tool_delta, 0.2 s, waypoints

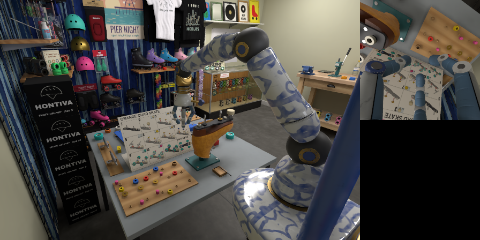R 18 378 830, 0 100 -1, -87 0 -49, 36, tips 0 -26 146, 23 13 147, -22 13 147. Base. Camera 1424, 0 40 92, 100 0 0

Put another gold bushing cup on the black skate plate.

R509554532499500478500t500499500i500500500m500500500
